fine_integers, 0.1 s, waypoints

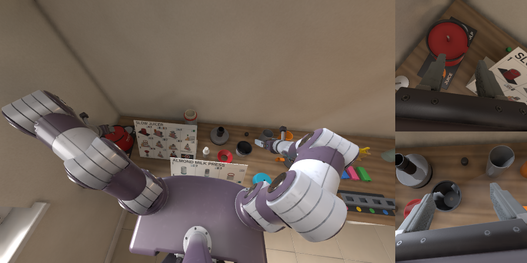R 433 -356 254, 63 11 -77, 18 -98 0, 94. L 368 568 321, 55 28 -79, 45 -89 0, 52. Base. Camera 11 8 951, 54 6 -84, 10 -99 0
43344,-35648,25407,-28867,-2613,-10430,9400,36781,56799,32069,-27600,-6504,-9519,5179,0,0,0

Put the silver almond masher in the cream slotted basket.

43358,-35688,25382,-28915,-2611,-10374,9400,30754,61457,28744,-26193,-9137,-9003,5179,-2,2,1
